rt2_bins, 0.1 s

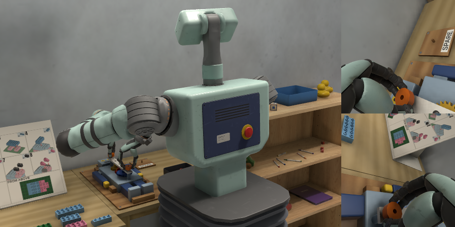R 394 111 104, -2 0 -100, 68 73 -2, 20, tips 12 23 104, 20 56 105, 6 56 105. L 560 104 103, 0 1 -100, -84 55 0, 19, tips 12 -24 104, 21 -56 105, 6 -56 105. Base. Camera -1023 862 754, 80 -54 -27, -56 -83 -2

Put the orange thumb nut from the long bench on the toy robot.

0 128 128 127 128 128 128 238 129 128 129 128 128 128 128 128 128 128 128 128 128 128 128 241 128 128 128 128 128 128 128 128 128 128 128 128
